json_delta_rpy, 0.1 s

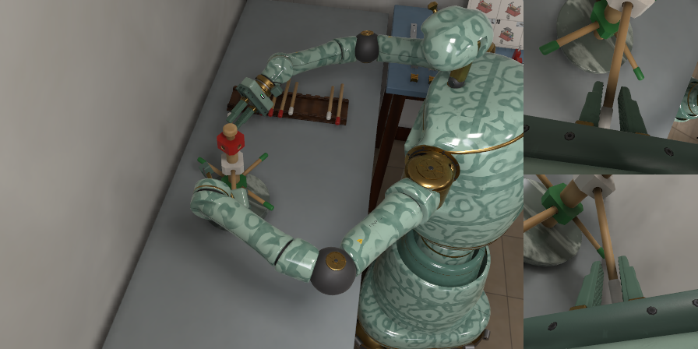R 663 141 190, 27 88 -40, 43 26 86, 22. L 518 399 190, 7 -54 -84, -83 -50 26, 21. Base. Camera 107 1034 1232, 29 -56 -77, -89 -45 -1

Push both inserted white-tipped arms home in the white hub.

{"right": {"position": {"x": 1.2, "y": -0.9, "z": -0.4}, "rotation": {"roll": -0.6, "pitch": 0.0, "yaw": -0.5}}, "left": {"position": {"x": -0.8, "y": 0.8, "z": -0.4}, "rotation": {"roll": 0.5, "pitch": 0.2, "yaw": 0.0}}}
